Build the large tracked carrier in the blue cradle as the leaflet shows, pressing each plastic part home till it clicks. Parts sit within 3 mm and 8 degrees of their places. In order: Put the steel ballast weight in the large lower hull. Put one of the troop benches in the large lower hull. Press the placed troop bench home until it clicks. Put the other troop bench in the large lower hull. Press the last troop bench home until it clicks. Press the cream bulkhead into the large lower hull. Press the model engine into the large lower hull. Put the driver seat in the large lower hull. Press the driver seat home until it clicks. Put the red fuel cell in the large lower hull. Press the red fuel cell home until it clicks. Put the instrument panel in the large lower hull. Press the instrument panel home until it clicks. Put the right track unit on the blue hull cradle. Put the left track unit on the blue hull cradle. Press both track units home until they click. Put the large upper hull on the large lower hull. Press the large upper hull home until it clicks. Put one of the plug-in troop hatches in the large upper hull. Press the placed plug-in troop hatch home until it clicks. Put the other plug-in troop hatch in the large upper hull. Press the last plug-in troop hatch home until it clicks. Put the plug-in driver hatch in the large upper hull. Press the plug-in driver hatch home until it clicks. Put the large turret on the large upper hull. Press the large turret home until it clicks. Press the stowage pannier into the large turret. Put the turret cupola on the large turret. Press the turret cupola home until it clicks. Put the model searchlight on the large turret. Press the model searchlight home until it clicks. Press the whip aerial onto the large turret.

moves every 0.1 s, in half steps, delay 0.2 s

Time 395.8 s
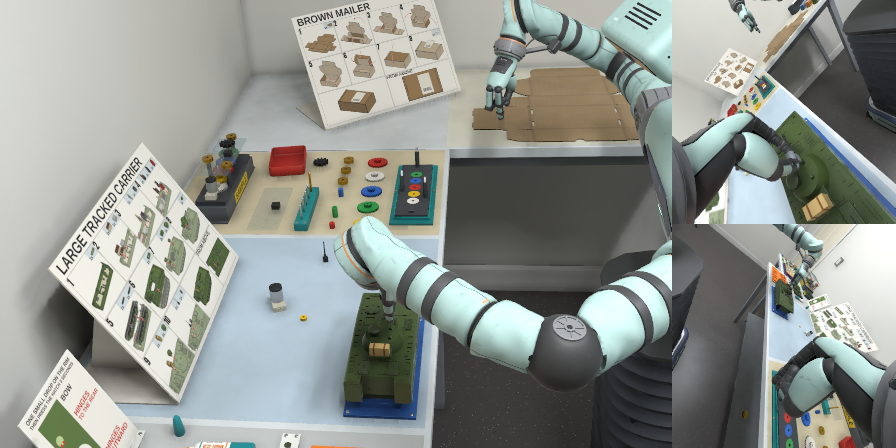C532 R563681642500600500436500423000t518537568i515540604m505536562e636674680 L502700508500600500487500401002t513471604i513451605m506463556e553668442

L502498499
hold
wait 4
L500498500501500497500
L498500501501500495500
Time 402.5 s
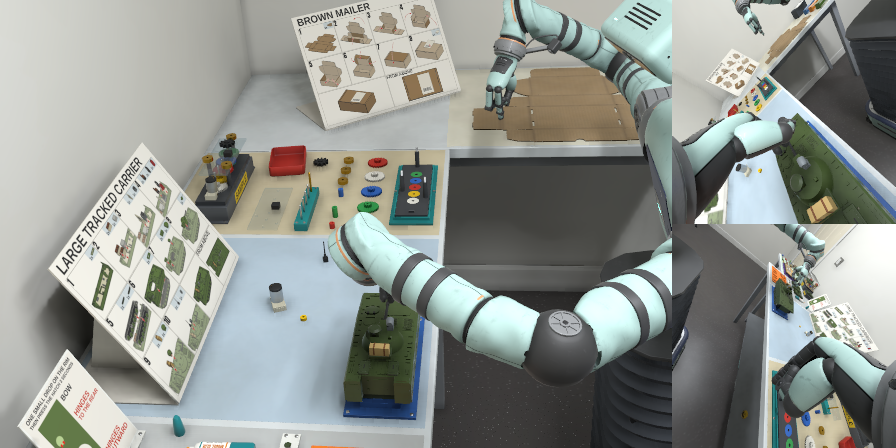C532 R563681642500600500436500423000t518537568i515540604m505536562e636674680 L501698509503600500487501401000t535441574i513443608m504454586e551667443

Lt494506499i500503499m500501494
L502498499t497502499i500504499
L500506500500500504500i500504499
L500514500500500507500e500504500
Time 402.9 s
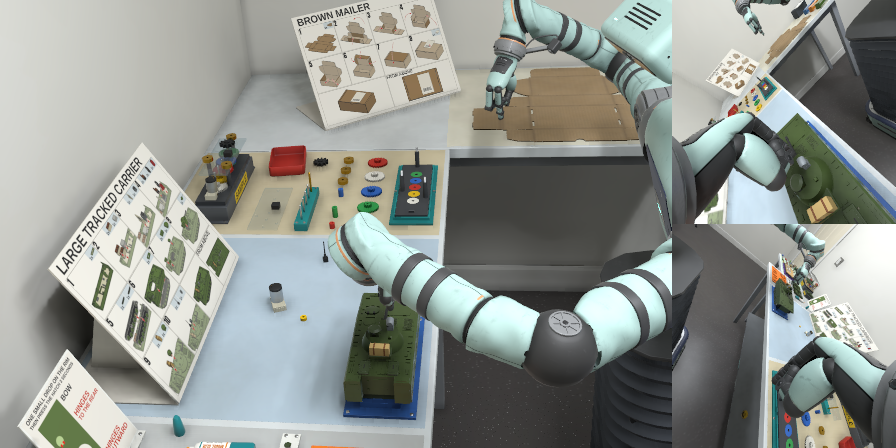C532 R563681642500600500436500423000t518537568i515540604m505536562e636674680 L501698509503600500487501401000t519462569i514457605m505463564e551667443

L500514500e500504500
L502510499
L502510499
L502508499
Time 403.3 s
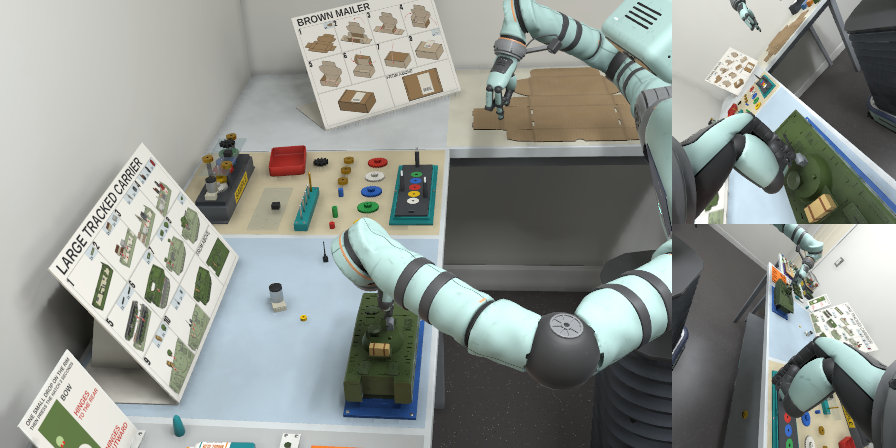C532 R563681642500600500436500423000t518537568i515540604m505536562e636673680 L500700509500600500487500401000t517462568i514460605m505463563e552668443

L502512499
L501518497
L500522496
L499524494i500498501
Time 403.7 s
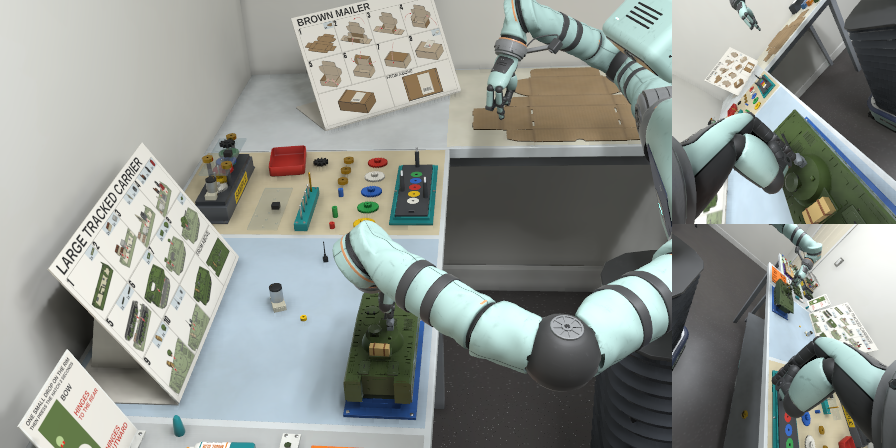C532 R564681642500600500436500423000t518537568i515540604m505536562e636673680 L501702510500600501487501401000t517463568i515461604m505463563e552669443

hold
L499524491
hold
hold
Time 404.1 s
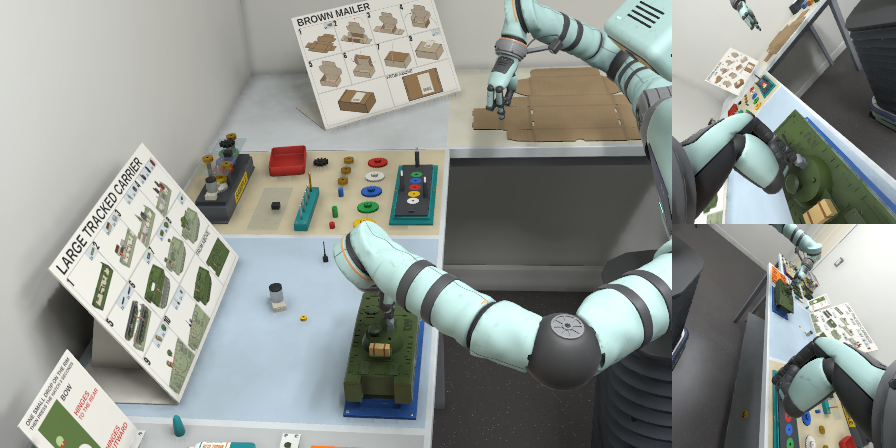C532 R564681642500600500436500423000t518537568i515540604m505536562e636673680 L501702510500600501487501401000t517463568i515463604m505463563e552669443

L499510491
L499498491i499496501
L500490493i499496501
L502482496i499496501
L504476500i499497501
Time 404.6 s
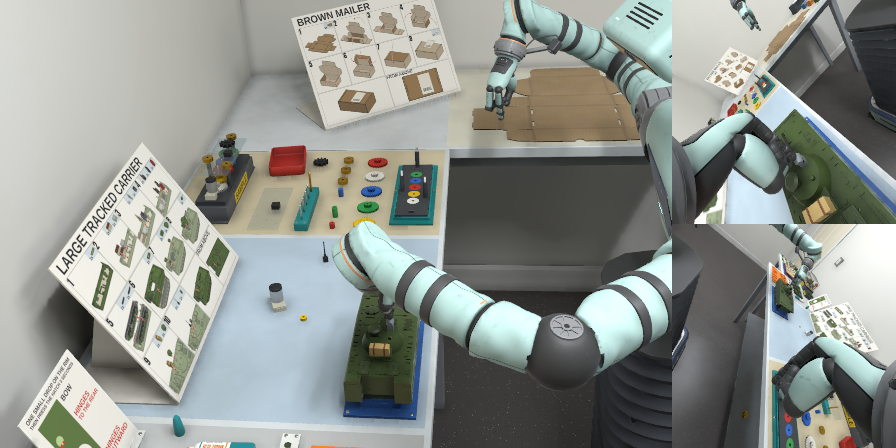C532 R563681642500600500436500423000t518537568i515540604m505536562e636673680 L500702510500600500487500401000t517463568i515461604m505463563e552669443

L504476500i500499500
L503484498i500499500
L502494499
Li500501500
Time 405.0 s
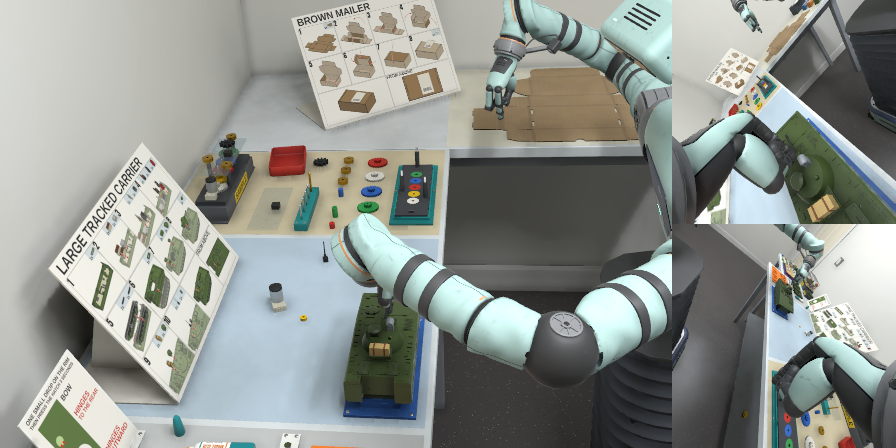C532 R563681642500600500436500423000t518537568i515540604m505536562e636674680 L501698509500600500487500401000t517463568i514459605m505463563e552667443

Li500502500
Li500501500
hold
Li500499500
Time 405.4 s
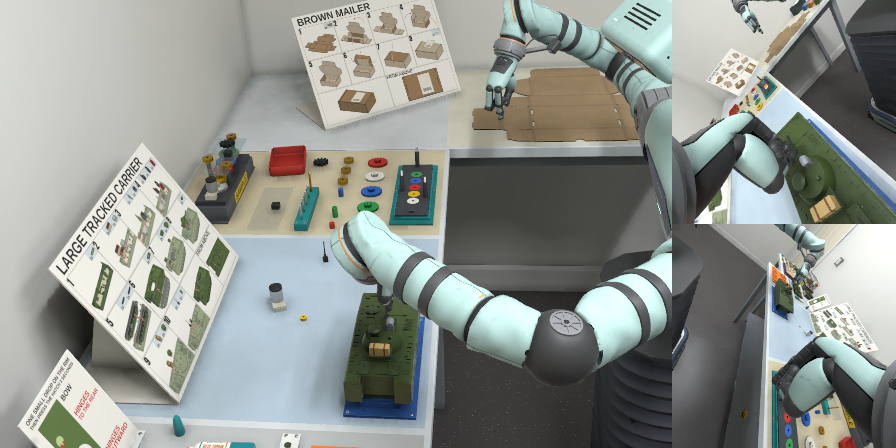C532 R563681642500600500436500423000t518537568i515540604m505536562e636674680 L500698509500600500487500401000t517463568i514460605m505463563e552667443

hold
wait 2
Ri500501500
Rt500500506i499508502
Rt498493524i497524504
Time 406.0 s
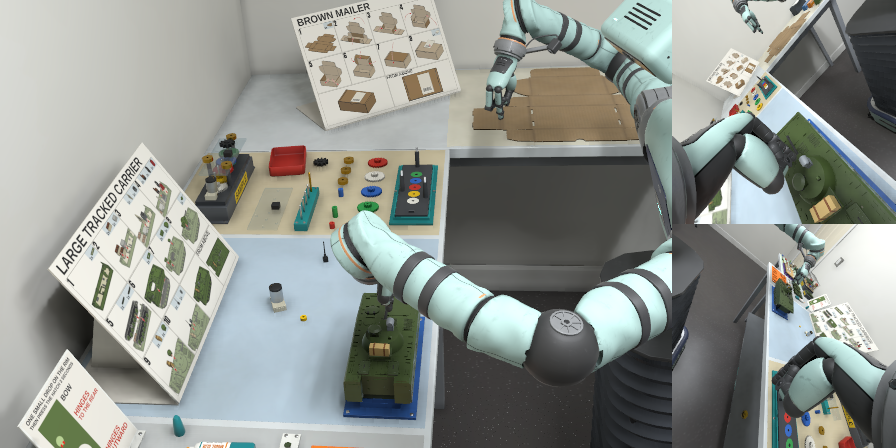C532 R563681642500600500436500423000t518537568i515540604m505536562e636674680 L500698509500600500487500401000t517463568i515462604m505463563e552667443

Rt496473536i497539502
Rt496457529i499540497
Rt497460514
Rt499474501
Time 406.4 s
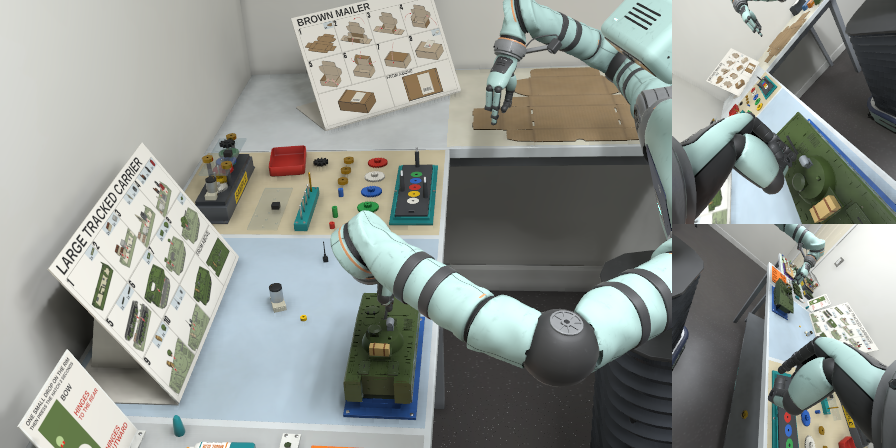C532 R563681642500600500436500423016t515524598i512569608m505536562e636674680 L500698509500600500487500401000t517463568i515462604m505463563e552667443

Rt499489498
Ri500502500
hold
hold
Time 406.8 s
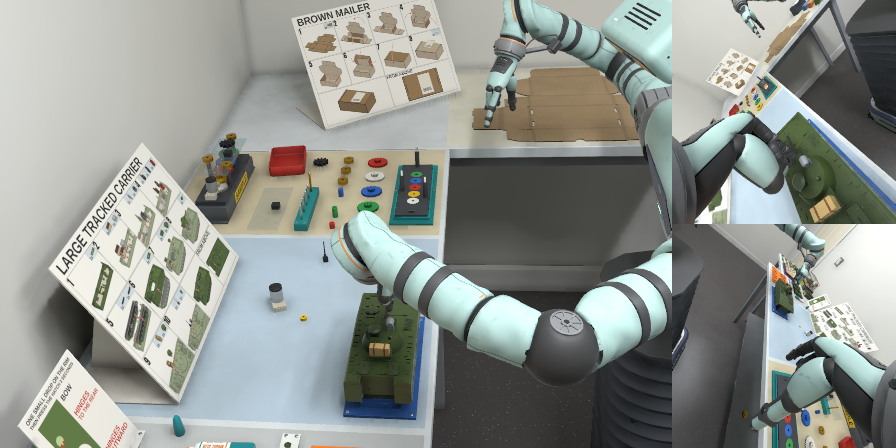C532 R563681642500600500436500423060t513490603i513589604m505536562e636674680 L500698509500600500487500401000t517463568i515462604m505463563e552667443

R489500493500506500500t500504501i500490502 L512494488500496500500
R474506483500514500500t500510501i500485502 L522488478500492500500
R456510473501522502500t500512501i500485501 L533484466500488500500
R442514465500528500500t500512500i500489500 L543480456500484500500
R431516457500532500500t500511500i500490500e460430496 L550478447500482500500
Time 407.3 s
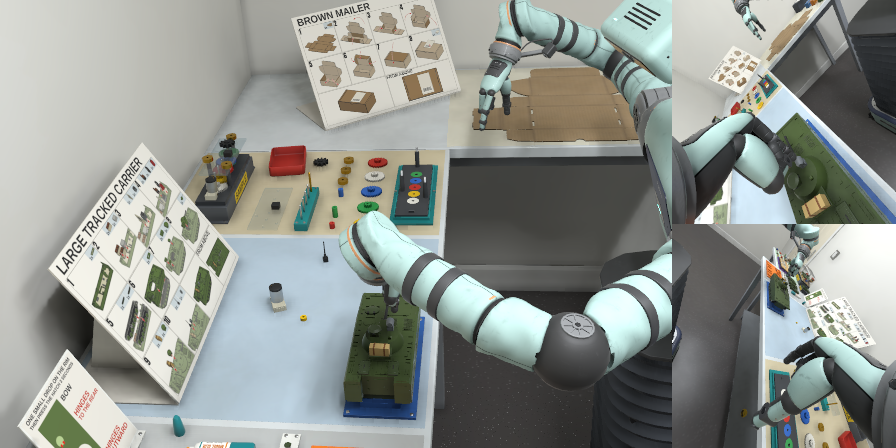C532 R559682639500600500431500428048t513496605i513578606m505536562e635672680 L503696506500600500492500400000t517463568i515462604m505463563e554666440

R424520459499536503500t500511500i500489500e445450493 L552476443502480499500
R421522461500538504500t500512500i500489500e420500494 L556474441502478499500
R416520457499540503500t500510500i500488500e393540489 L559472439500476500500e584452450
R409522452499542503500t500509500i500494500 L563472437499476498500e597440459
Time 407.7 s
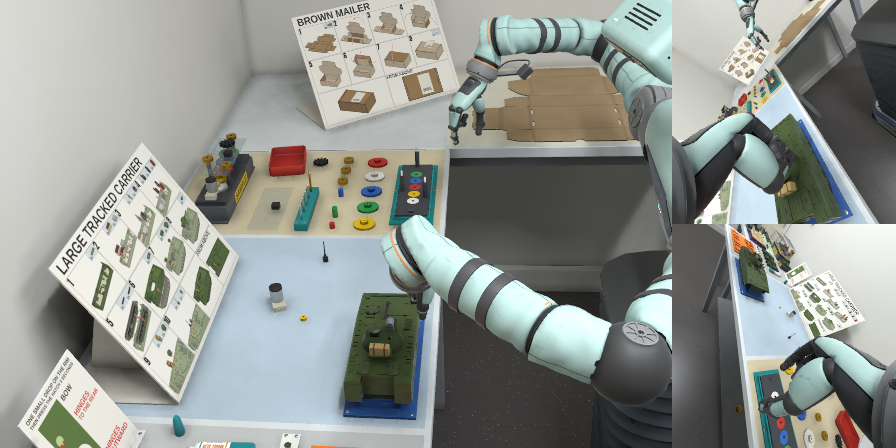C532 R545687632501600500417501444030t513508605i513566606m505536562e626660679 L513693496499600500504500400000t517463568i515462604m505463563e567660428

R409520449500542504500t500509500i500495500 L564470436501476497500
R413522447502542503500t500508498i501489497 L562474440502478499500
R411522448501542502500t500500499i500498500 L554474442500478500500
R408524450499542503500t500502499i500497499 L548478451499482498500
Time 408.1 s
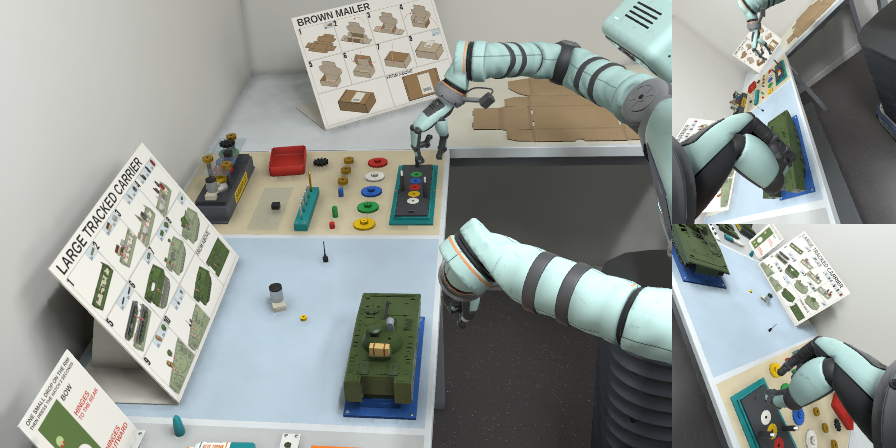C532 R523693621501600500403501476012t513521605i513556606m505536562e603668675 L527686481499600500525500403000t517463568i515462604m505463563e589647418

R408524450500542504500t502518494i503484493m500500499 L539480460501484497500
R410522451502542503500t500500501i500503501m500501500 L531486470502488499500e546480507
R410522451502542503500i499507502 L523490480500492500500e529496502
R410524451501542502500t499492503m500500501 L515492486
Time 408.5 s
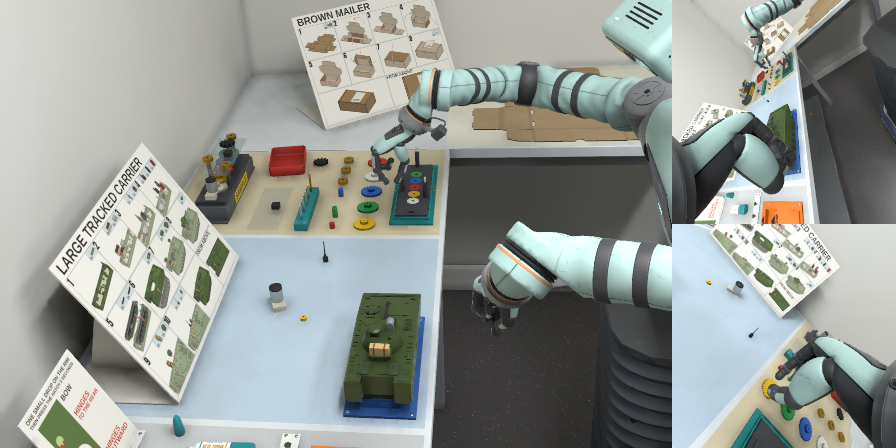C532 R503699610501600500400501507000t514531602i515543602m505536562e581673661 L537682471500600500538500407000t517463568i515462604m505463563e609634420

R410522451499542503500 L509492492499498498500
R417524454500538504500 L505496497
R426528458502536503500
R444534468502528503500
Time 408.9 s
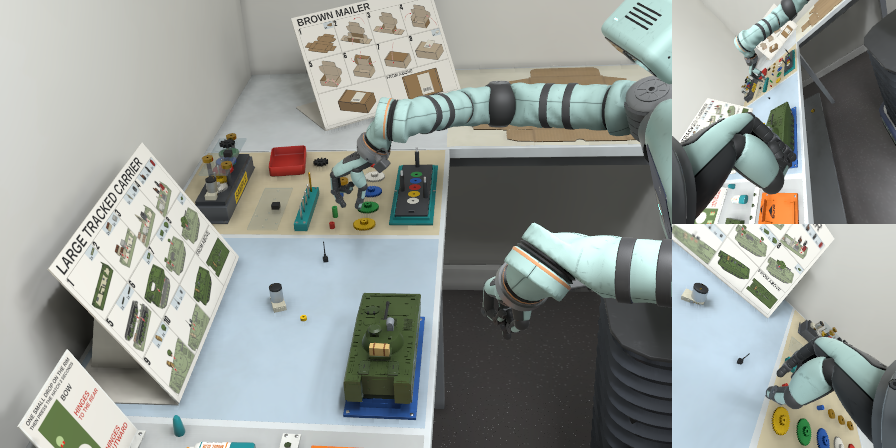C532 R485704601502600499406502534009t513524605i513554605m505537562e563674641 L539681469500600500540500408000t517463568i515462604m505463563e614632420

R464540479502518503500
R483536491 L504496502
R496528498499502503500
R503520501
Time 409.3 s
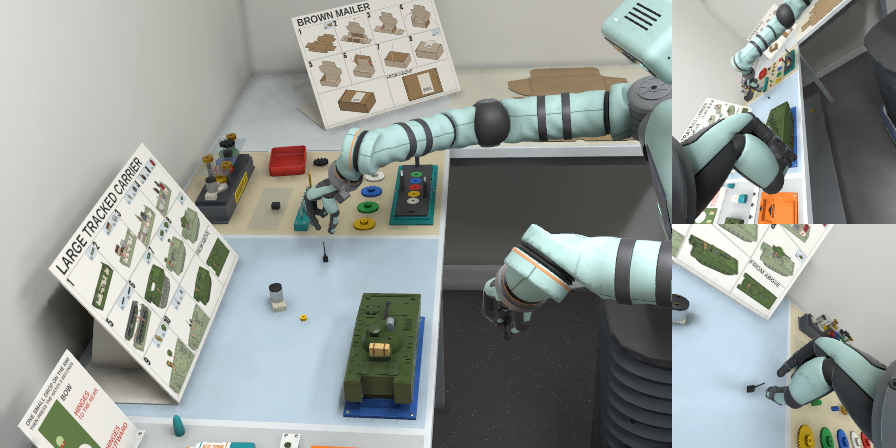C532 R472713594501600501416500554009t513524605i513554605m505536563e556675622 L539681468500600500540500409000t517463568i515462604m505463563e614632420

R504510502
R503502501
hold
hold
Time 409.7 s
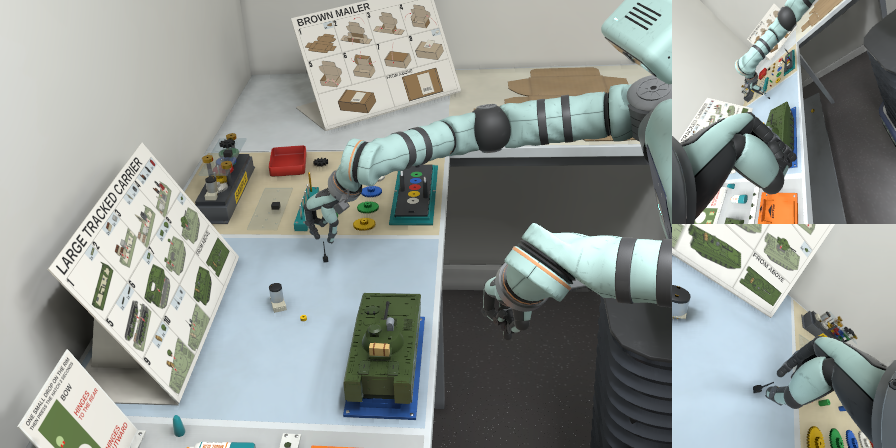C532 R471717594500600500416500554009t513524605i513554605m505536563e556678620 L539681469500600500540500409000t517463568i515462604m505463563e614632420

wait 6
L504496502
R505496501
L502496503
hold
hold
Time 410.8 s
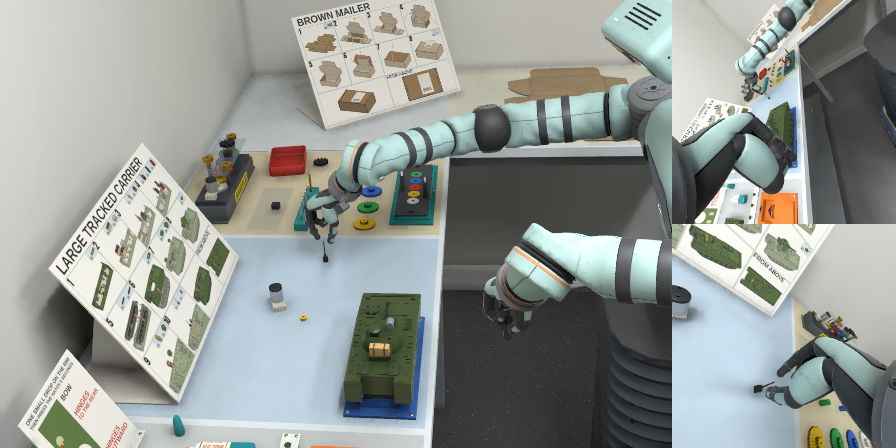C532 R471717594500600500416500554009t513524605i513554605m505536563e556678620 L539681469500600500540500409000t517463568i515462604m505463563e614632420

R502510503500504500500
R503522505500506500500
R503526505500506500500
R504526502
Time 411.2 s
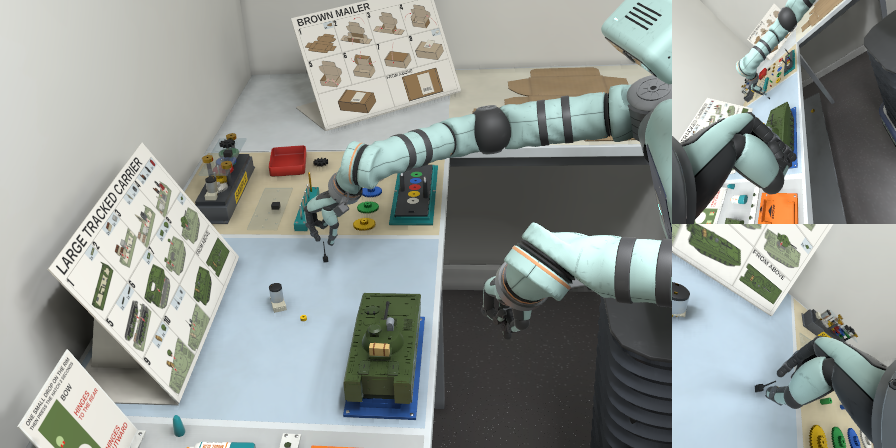C532 R471719594500600500417500556009t513524605i513554605m505536563e556678620 L539681469500600500540500409000t517463568i515462604m505463563e614632420

R504524502
R504518502
R503510501
R503506501
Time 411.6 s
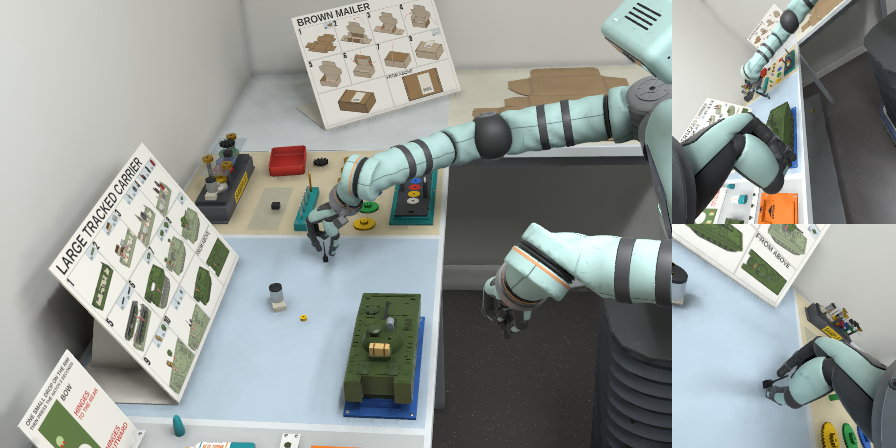C532 R471725594500600500418500557009t513524605i513554605m505536563e556681619 L539681469500600500540500409000t517463568i515462604m505463563e614632420

hold
hold
Rt500504500i500497500
Rt500506500i500495500
Rt500506500i500495500
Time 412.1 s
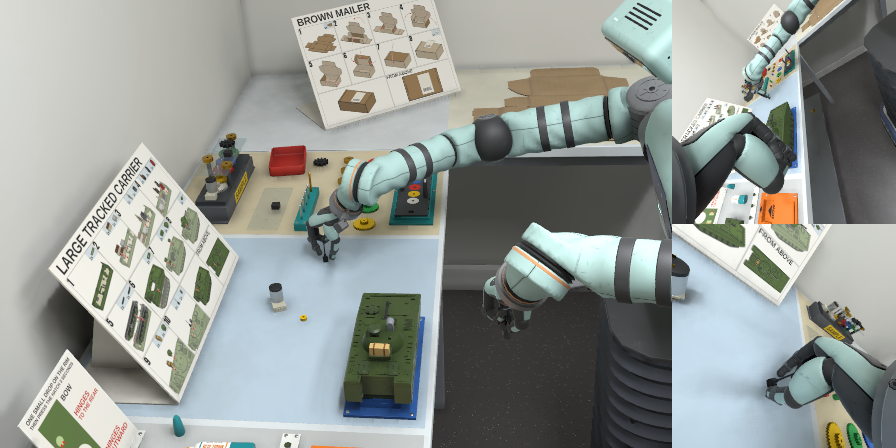C532 R471727594500600500418500557009t513524605i513554605m505536563e556682619 L539681469500600500540500409000t517463568i515462604m505463563e614632420

Rt500506500i501495500
Rt500505499i501495499m500500499
Rt500502500i500498500m500501500
Rm500501500
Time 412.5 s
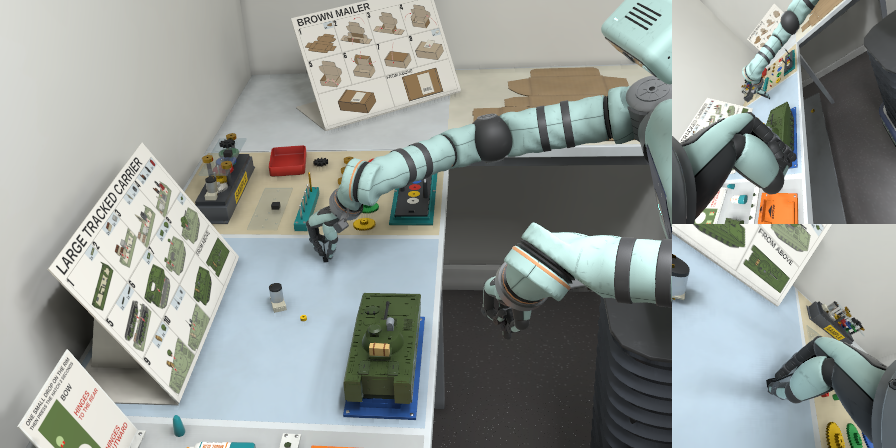C532 R471727594500600500418500557000t513530605i513549606m505536562e556682619 L539681469500600500540500409000t517463568i515462604m505463563e614632420

Rm500500501
Ri500499500
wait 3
R504482502
R504464502t500501499i500499499
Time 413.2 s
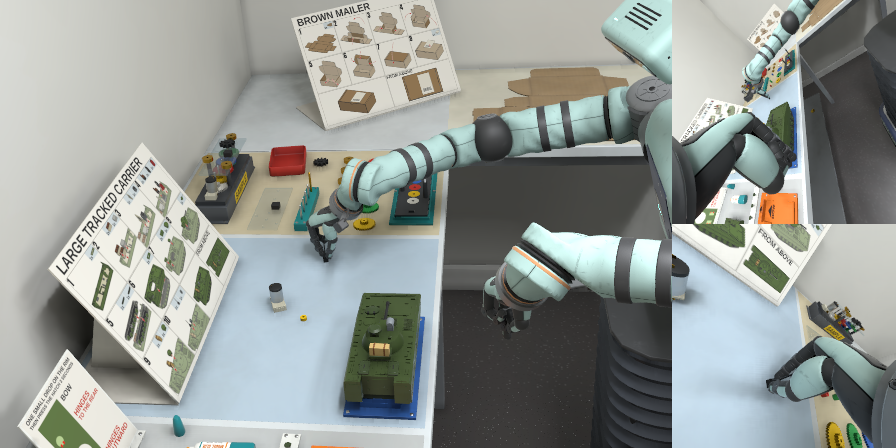C532 R471727594500600500418500557000t513531605i513547606m505537563e556682619 L539681469500600500540500409000t517463568i515462604m505463563e614632420

R504442500
R504424500
R505410497500498500500
R508402486500494500500
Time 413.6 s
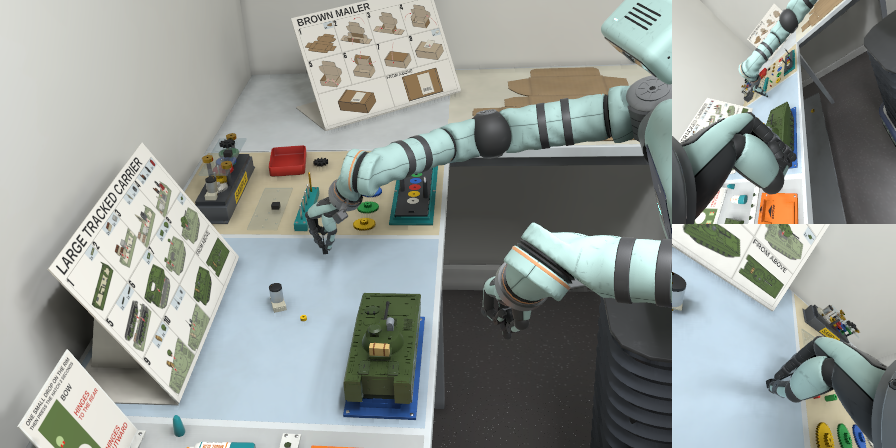C532 R471720594500600500418500557000t513531604i513547605m505537563e556679619 L539681469500600500540500409000t517463568i515462604m505463563e614632420

R516412460500484500500t500504499i500497499m500500498e494456490
R525432436500474500500m500500497
R529460420500466500500t500503499
R531484407499462498500m500500497
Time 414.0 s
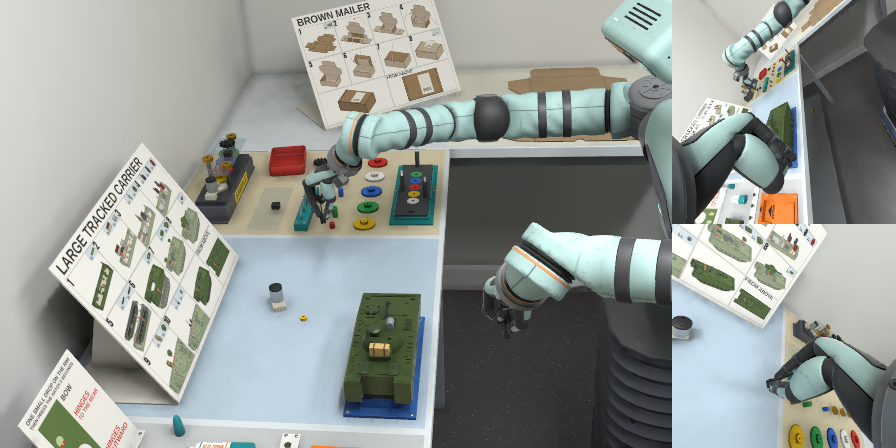C532 R473701590500600500415500552000t513532604i514547605m505537563e555670619 L539681469500600500540500409000t517463568i515462604m505463563e614632420

R533494403499462498500m500500497
R535496402500460500500
R535498402500460500500
R533498403498460501500
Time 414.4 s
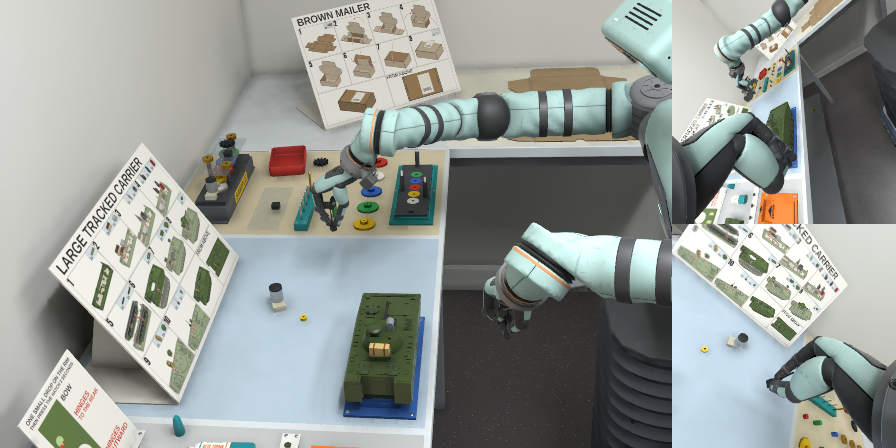C532 R479696570500600501404500527000t513532604i514547605m505537559e554669615 L539681469500600500540500409000t517463568i515462604m505463563e614632420

R533496403497460499500
R534496405499460498500
R534498405500462500500
R533498403498462501500
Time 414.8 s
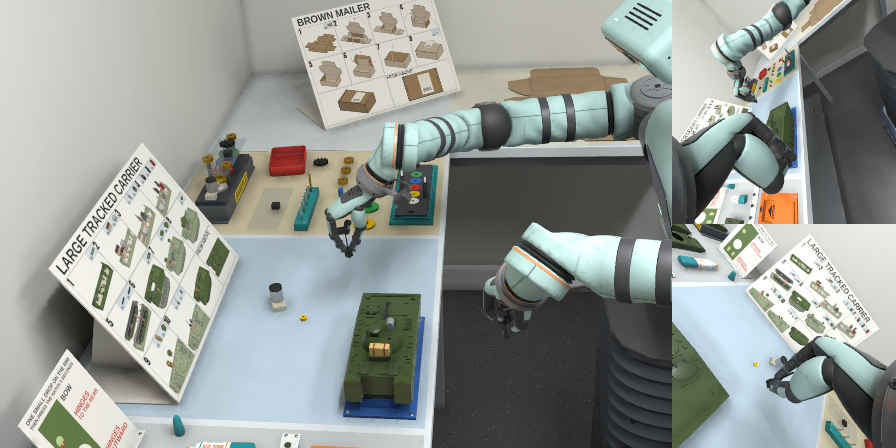C532 R486696548500600501400500496000t513532604i514547605m505537558e553671607 L539681469500600500540500409000t517463568i515462604m505463563e614632420

R533496403498460501500
R534496405500460500500
R533498411500462500500
R530498417498466501500
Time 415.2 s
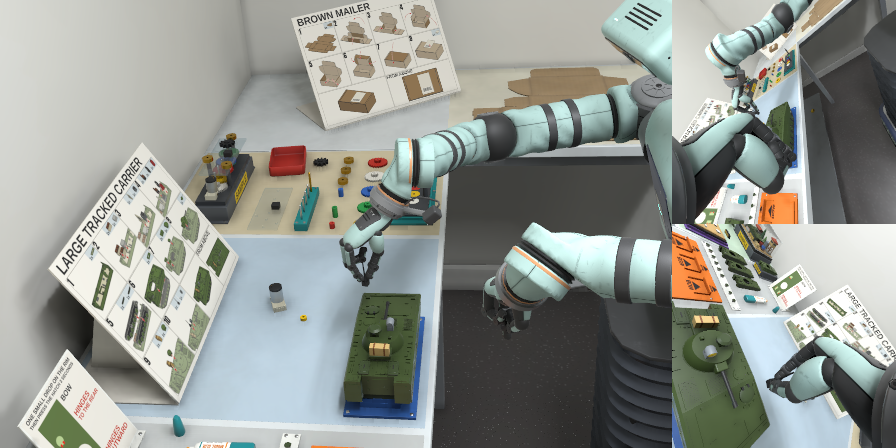C532 R493696526500600501406500467000t513532604i514547605m505537558e553671595 L539681469500600500540500409000t517463568i515462604m505463563e614632420

R525502432497472499500
R520508448498478501500
R513514471498488501500
R508516490500496500500
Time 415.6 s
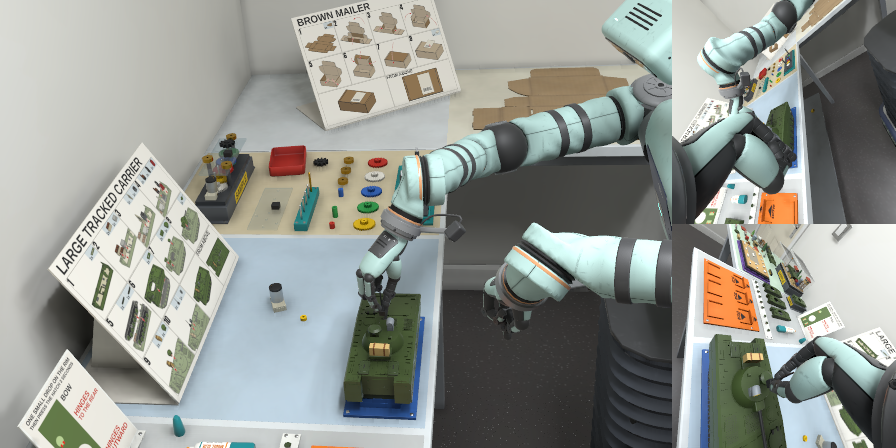C532 R499696507500600501417501444000t513532604i514547605m505537558e556669582 L539681469500600500540500409000t517463568i515462604m505463563e614632420

R504512500500498500500
R502506503
hold
R504498502
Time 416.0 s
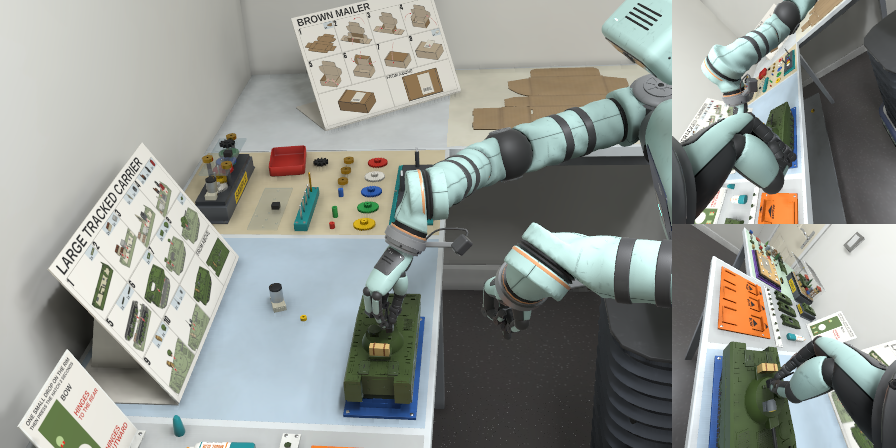C532 R500700503500600501421501439000t513532604i514547605m505537558e557671579 L539681469500600500540500409000t517463568i515462604m505463563e614632420

hold
hold
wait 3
R502498503497504502500
R505502504494508506500
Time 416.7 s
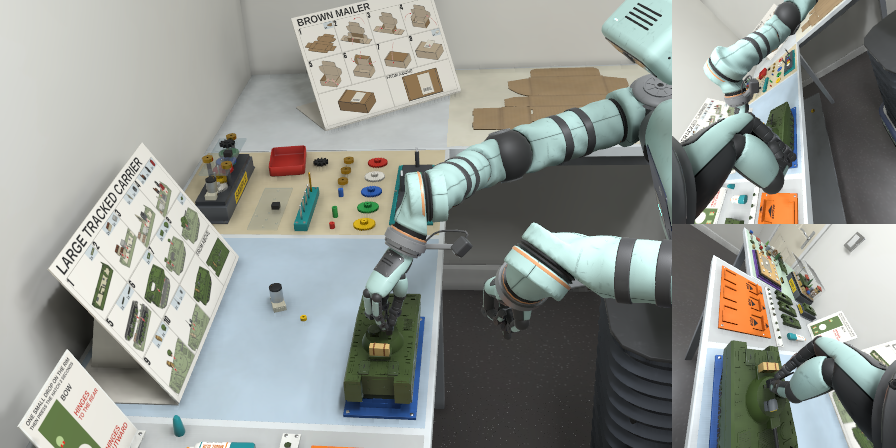C532 R500701503500600501421500439000t513532604i514547605m505537558e557672579 L539681469500600500540500409000t517463568i515462604m505463563e614632420

R505504504494506506500
R505504504496504505500e497504511
hold
hold
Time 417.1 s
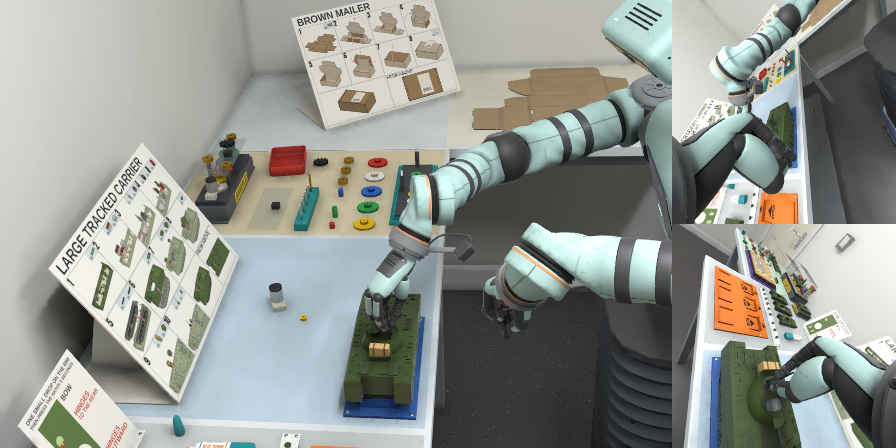C532 R500702503496600497419496442000t513532604i514547605m505537558e557674581 L539681469500600500540500409000t517463568i515462604m505463563e614632420

hold
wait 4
R503500501
R503502501498502501500
R504502502
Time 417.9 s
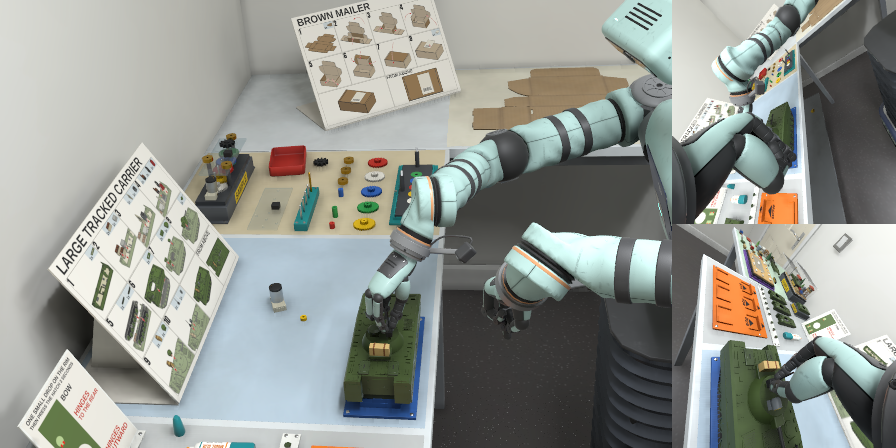C532 R500702503496600497418495443000t513532604i514547605m505537558e556673583 L539681469500600500540500409000t517463568i515462604m505463563e614632420

R502502503
R502504503
R504502502
hold
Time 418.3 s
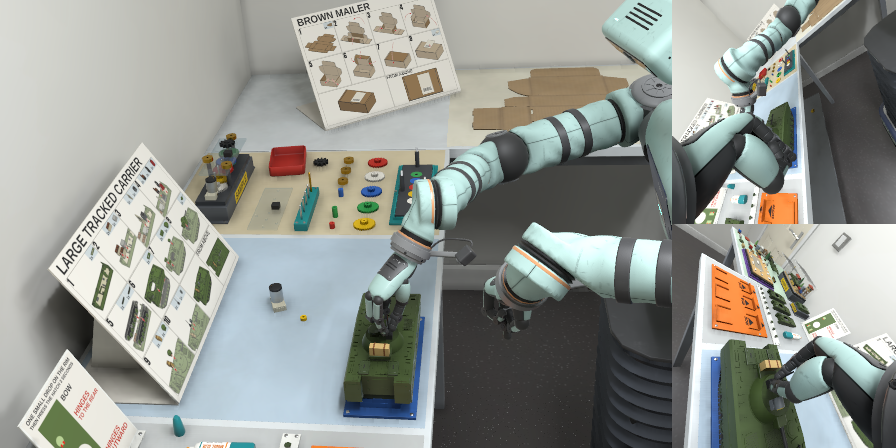C532 R500703503495600496418494443000t513532604i514546605m505537558e556674583 L539681469500600500540500409000t517463568i515462604m505463563e614632420

hold
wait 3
Rt502507498i501493497
Rt502513496i502487495m500500499
R503504501500504500500t503517493i503483492m500500497
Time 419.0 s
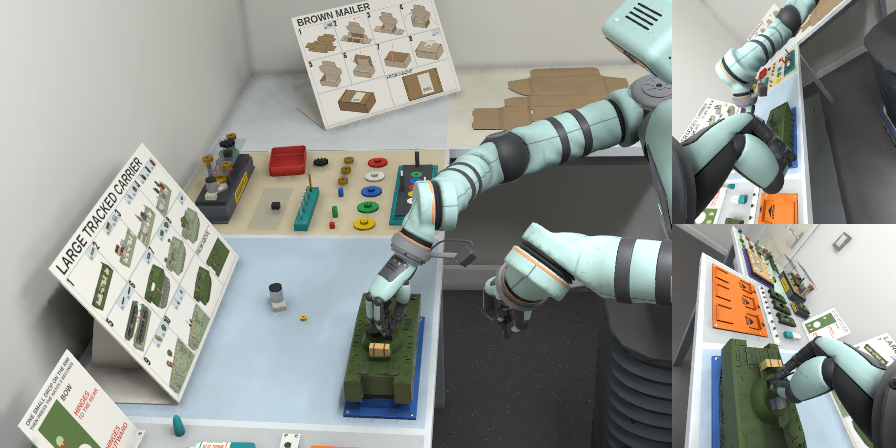C532 R500704503495600496418494443000t513532604i514546605m505537558e556675583 L539681469500600500540500409000t517463568i515462604m505463563e614632420

R503510501500506500500
R503514501500508500500
R501518502500508500500t503515494m500500498
R500522500501506497500
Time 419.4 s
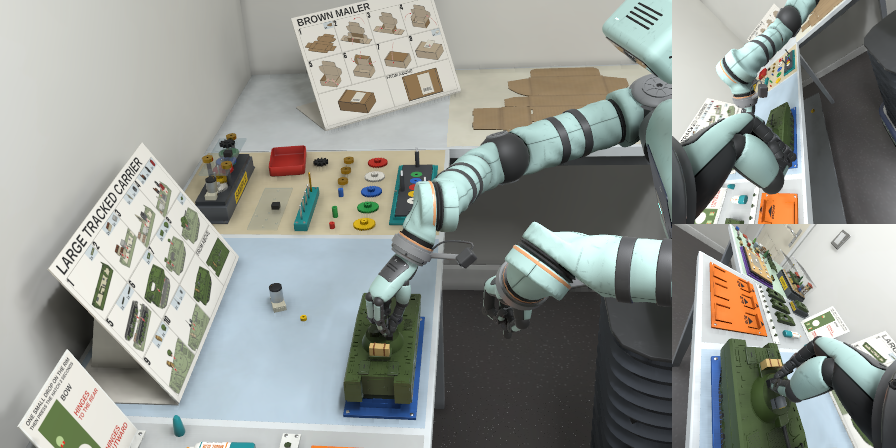C532 R500704504495600497417494445000t512534603i515545605m505537555e556675583 L539681469500600500540500409000t517463568i515462604m505463563e614632420

R502522499501504497500
R502524499
hold
hold
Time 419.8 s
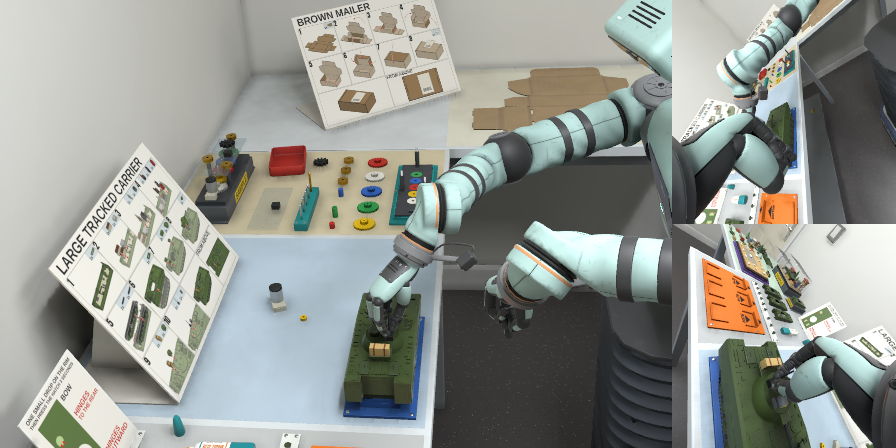C532 R500704504495600496414494449000t512535603i515546605m505537554e557675582 L540681469500600500540500409000t517463568i515462604m505463563e614632420

R500508500
R502496499
R503492501
R503490501
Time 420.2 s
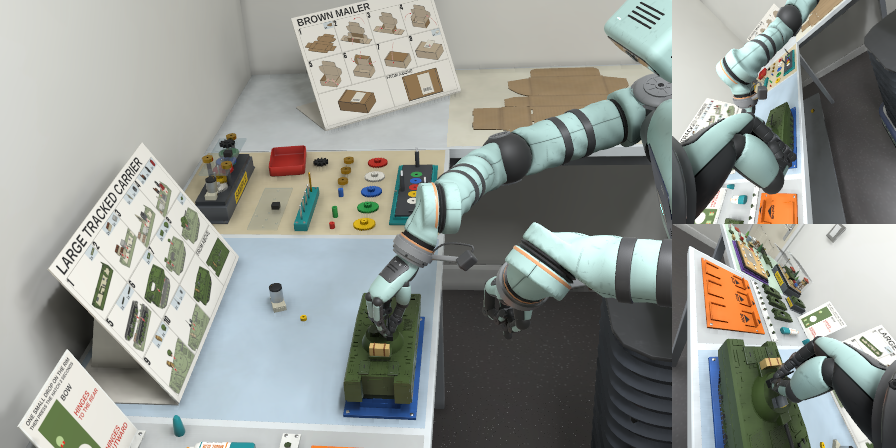C532 R500704504496600497414495449000t512534603i515545605m505537554e557675582 L539682469500600500540500409000t517463568i515462604m505463563e613633420

Rt503517493i501485493m500501499
hold
hold
Rt504514494
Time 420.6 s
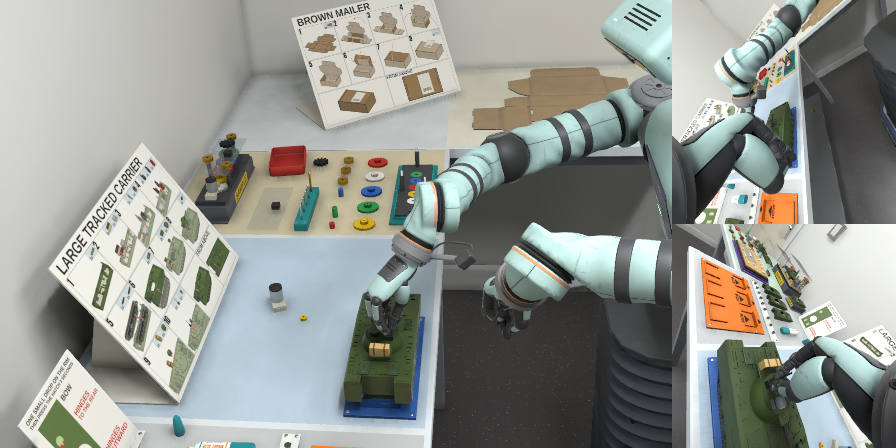C532 R500704503496600497414495449000t511534604i516544604m505537553e556674582 L539681469500600500540500409000t517463568i515462604m505463563e614632420

Rt504506498i500491496
Rt505504498i500492496
Rt506503499i501493497
Rt506502500i501496498
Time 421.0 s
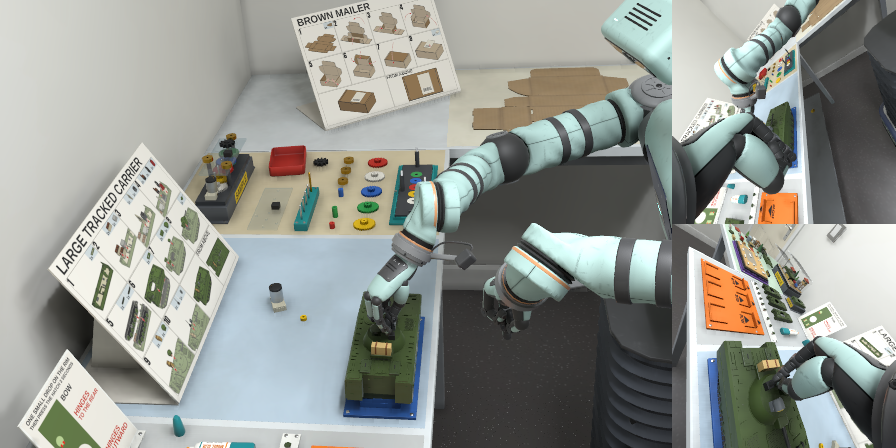C532 R500704503496600497414495449000t507541601i514541603m505538553e556674582 L539681469500600500540500409000t517463568i515462604m505463563e614632420

Rt506501501i500497499
Rt506500501i500497499
Ri500498499
Rt506498501i500499500m500500501
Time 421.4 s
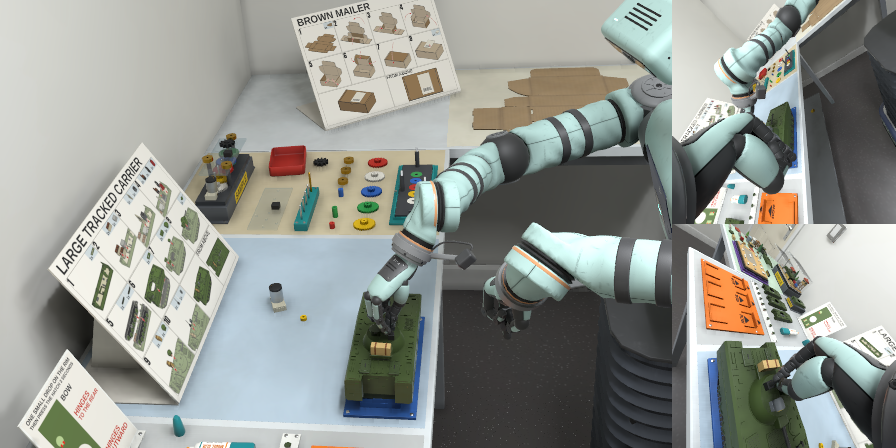C532 R500703503496600497414495449000t507539602i514542604m505538553e556674582 L539681469500600500540500409000t517463568i515462604m505463563e614632420

R505498501t506497501m500499502
R505500501i500499500m500500502
R505502501t504496501i500501500m500500502
R505500501t503493502i499505500m500500502
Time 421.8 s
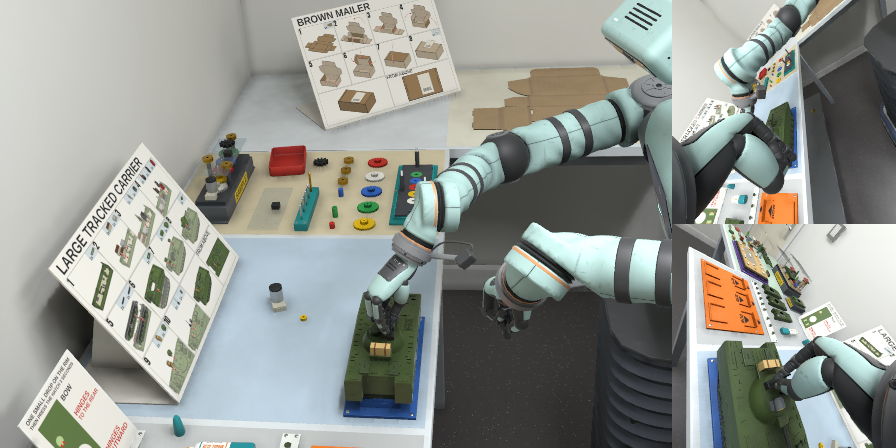C532 R500704503496600497414495449000t509538602i514543605m505537554e556674582 L539681469500600500540500409000t517463568i515462604m505463563e614632420

Rt503490503i499507501m500499506
Rt503489503i499507501m500499504
Rt504490502m500500502
Rt502496500m500500502
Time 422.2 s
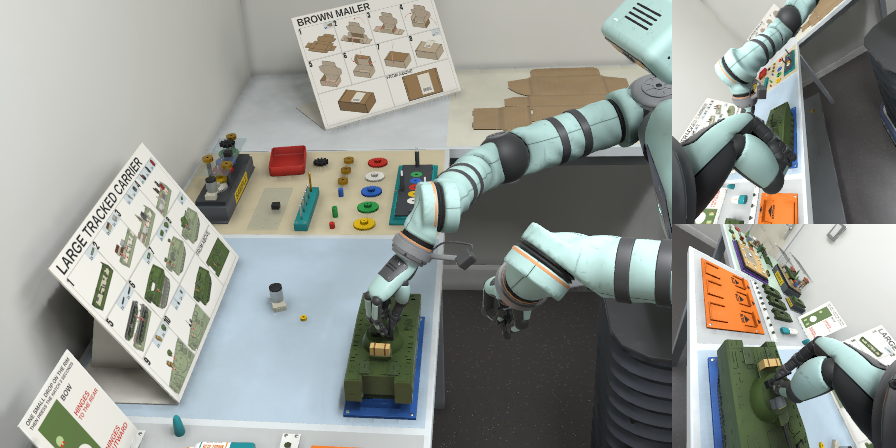C532 R500704504496600497414495449000t510534603i514547605m505537557e556674582 L539681469500600500540500409000t517463568i515462604m505463563e614632420

hold
Rt500501500
Rm500500502
hold
hold
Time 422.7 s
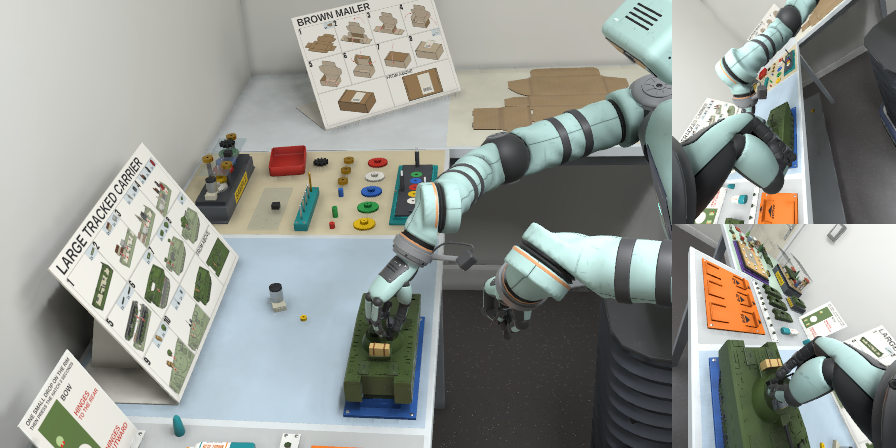C532 R500704503496600497414495449005t513526605i513552606m505537561e556674582 L539681469500600500540500409000t517463568i515462604m505463563e614632420

R504492502
R502484503
R502476503
R504472502
R503470501
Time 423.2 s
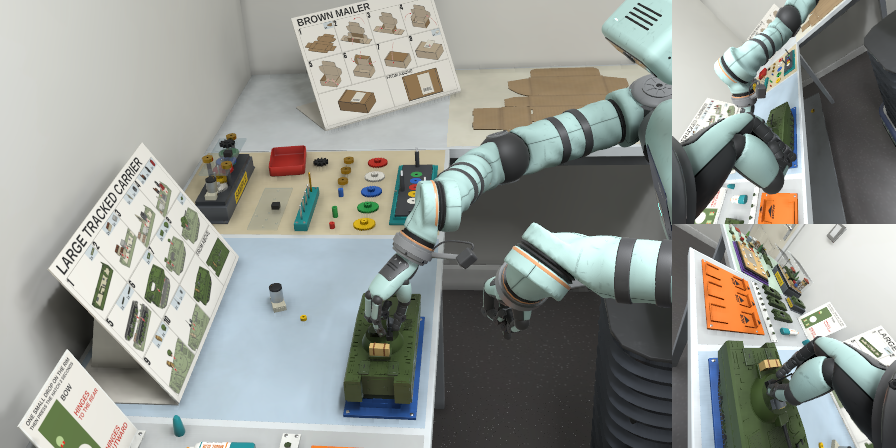C532 R500703503496600497414495449004t513527605i513552606m505537562e556674582 L539681469500600500540500409000t517463568i515462604m505463563e614632420

R503470501
R504474502
R502480503
R502488503
